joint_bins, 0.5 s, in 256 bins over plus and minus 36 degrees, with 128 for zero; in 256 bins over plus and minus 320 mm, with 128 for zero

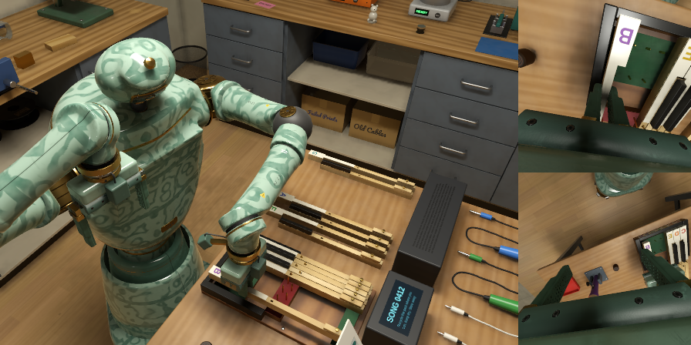R joints 142 54 -75 122 -104 146 -158, 345 -225 1106, 0 0 -100, 0 100 0, 110. L joints 118 -1 -102 79 133 -96 117, 514 -68 869, 1 -1 -100, -18 98 -1, 11. Torso joints 183. Base. Camera 903 -477 1707, -49 57 -66, 77 64 -1

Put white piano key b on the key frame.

128 128 128 128 128 128 128 255 123 128 126 129 122 132 127 1 128 128 128 128
